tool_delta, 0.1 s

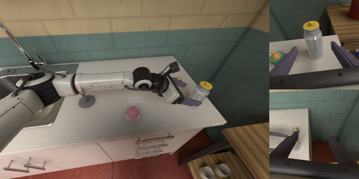R 466 71 192, -7 61 79, 99 13 -1, 92. L 248 338 296, 87 47 17, 19 0 -98, 100. Base. Camera 433, 0 73 69, 100 0 0

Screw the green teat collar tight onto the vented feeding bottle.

R495483535510489489500 L491500503498502500500 B500500500
